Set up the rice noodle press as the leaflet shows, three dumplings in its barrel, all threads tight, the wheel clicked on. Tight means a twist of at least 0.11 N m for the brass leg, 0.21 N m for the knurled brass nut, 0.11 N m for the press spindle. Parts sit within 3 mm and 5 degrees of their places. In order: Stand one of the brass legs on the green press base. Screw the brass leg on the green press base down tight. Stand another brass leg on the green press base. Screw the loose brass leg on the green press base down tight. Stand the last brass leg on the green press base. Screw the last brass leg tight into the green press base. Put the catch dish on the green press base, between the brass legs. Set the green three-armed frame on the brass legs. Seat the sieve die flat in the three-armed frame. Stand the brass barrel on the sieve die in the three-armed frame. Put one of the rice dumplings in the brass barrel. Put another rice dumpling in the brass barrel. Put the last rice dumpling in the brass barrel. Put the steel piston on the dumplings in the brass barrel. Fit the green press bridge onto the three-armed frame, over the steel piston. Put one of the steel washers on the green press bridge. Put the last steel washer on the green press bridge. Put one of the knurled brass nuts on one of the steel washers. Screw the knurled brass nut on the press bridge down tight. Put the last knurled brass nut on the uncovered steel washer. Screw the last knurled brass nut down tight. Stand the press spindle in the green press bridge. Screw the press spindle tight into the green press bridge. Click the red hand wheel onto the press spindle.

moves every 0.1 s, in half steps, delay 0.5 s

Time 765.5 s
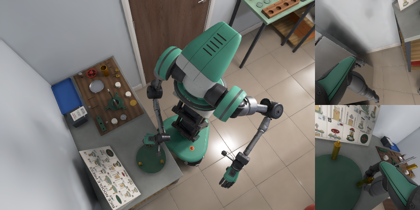C566 R463879339500600500402500519013t514534624i524560624m506564624r490543556l478542551e474833419 L585871283500600500552500585096t515512623i521394624m504394625r487393622l472396602e646798369

R496502505501398498500t500500499i500503500m500503500e422476578
R498502506503390499500t499501499m500501500
R498500504503390499500m500499500
R499498502501390498500e420436562
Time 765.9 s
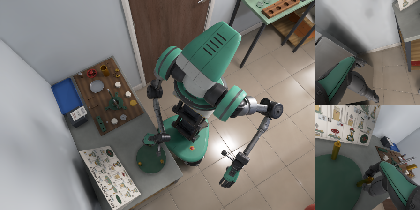C566 R463879339500600500401500516015t514532624i524560625m506564624r490543556l478542551e472832421 L585871283500600500552500585096t515512623i521394624m504394625r487393622l472396602e646798369

R499498502499388497500t499503499
R497498501499388497500
R497498501499396497500t500501500
R496498500499408497500t500501500
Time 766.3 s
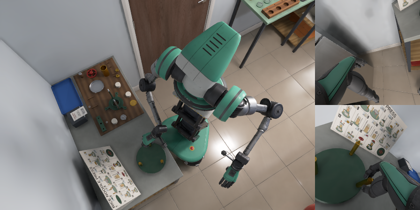C566 R462879340500600501416500445020t514529624i524563624m506566624r490543556l478542551e456826437 L585871283500600500552500585096t515512623i521394624m504394625r487393622l472396602e646799369

R494498500499416497500t501500500
R494498500498420499500e462446461
R494498498500422500500t500499500
R494498498500420500500i500498499
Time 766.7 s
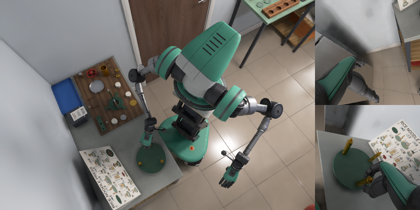C566 R463879340499600501484501401018t513531623i524563625m506565624r490543556l478542551e441811443 L585871283500600500552500585096t515512623i521394624m504394625r487393622l472396602e646798369

R498500499501410498500
R500500500501402498500i499496499
R499500502501394498500i499495499
R500498500503390499500i499494499
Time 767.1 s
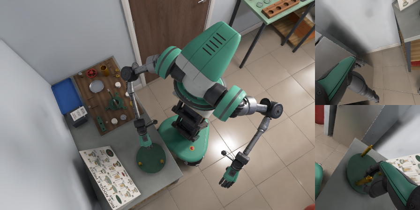C566 R463879340499600501545501411019t514531623i524565625m506565624r490543556l478542551e433800436 L585871283500600500552500585096t515512623i521394624m504394625r487393622l472396602e646798369

R500498500503388499500i499493499e529494393
R498498499502388501500i499493499
R498498499502388501500
R497498501502396501500t502500501i500499500m500501501r500497511l501497509
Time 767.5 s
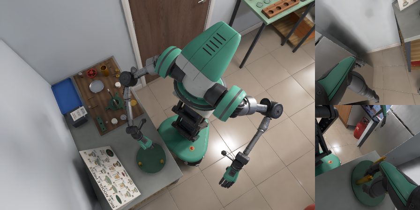C566 R463879339499600500591500459020t514531623i524567625m506565624r490543556l478542551e436802422 L585871283500600500552500585096t515512623i521394624m504394625r487393622l472396602e646798369

R496498500502436501500t502502501i500501500
hold
R498500499502500501500t500504500i500502500
R500500500500514500500i500501500e494494504
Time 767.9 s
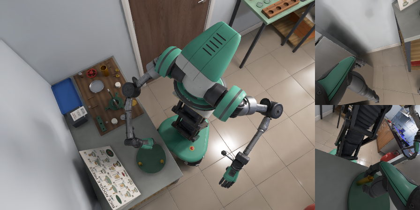C566 R463879339500600499592500539019t513531623i524564625m506565625r490543556l478542551e443801401 L585871283500600500552500585096t515512623i521394624m504394625r487393622l472396602e646799369

R499500502500550500500t500503499i500498500m500496499r500500499l500501499
R499500502499588502500t501507498i499495499m500494498r500500497l500500498
R497502501500606500500t501511496i499493498m500492497l501500497
R496500500498610499500r500500497l501500497e459508598
